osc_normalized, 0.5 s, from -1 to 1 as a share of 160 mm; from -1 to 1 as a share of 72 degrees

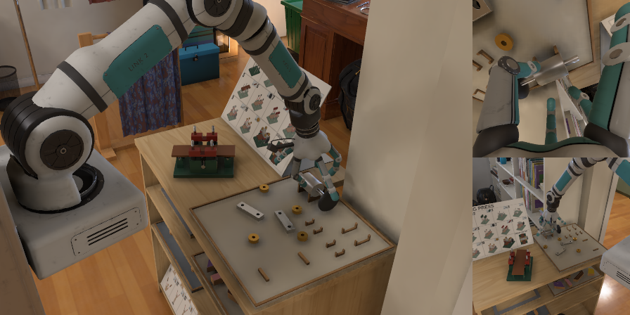R 716 -22 82, 24 -5 -97, 97 -5 24, 68, tips 0 -42 146, 113 -36 129, 24 34 146, -25 34 146, -111 -36 131. Base. Camera -127 -704 842, 53 64 -55, 77 -64 -1

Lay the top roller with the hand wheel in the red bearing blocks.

[-0.004, 0.005, -0.192, 0.000, 0.000, 0.000, 0.14, 0.000, 0.000, 0.000, 0.000, 0.000, 0.000, 0.000, 0.000, 0.000, 0.000, 0.000, 0.000, 0.000, 0.000, 0.000, 0.000, 0.000, 0.000]
